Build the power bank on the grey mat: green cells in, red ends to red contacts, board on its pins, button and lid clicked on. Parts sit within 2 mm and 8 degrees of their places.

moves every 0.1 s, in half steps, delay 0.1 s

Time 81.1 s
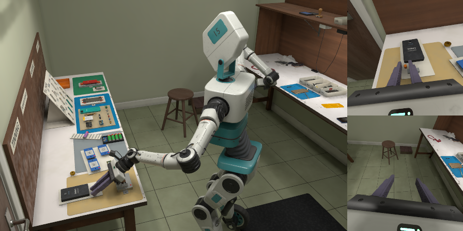C528 R655724775491562578599500511076e611646765 L406756536424559472466501594024e519696517

hold
hold
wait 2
L502488502
L500474510
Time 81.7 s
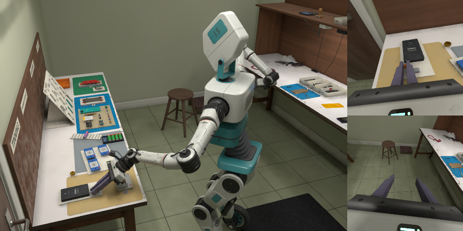C528 R655724775491562578599500511076e611646765 L406756536424559472466501594010e519696517

L496466536
L494462562
L494466583
L490474596500502500500
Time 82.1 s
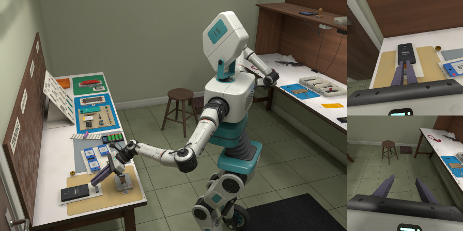C528 R655724775491562578599500511076e611646765 L406748546424559472466501594010e517696519

L489480604
L490482606502502500500
L490486606502502500500
L490488606
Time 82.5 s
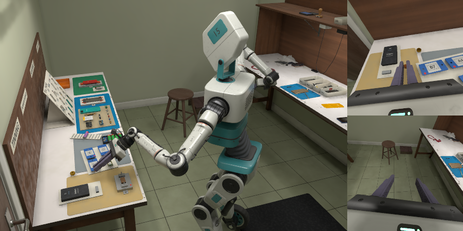C528 R655724775491562578599500511076e611646765 L404744569424560473467500594010e508711531

L490490606
L490492606500502500500
L491494605e464528588
L491494605502502502500e469522591
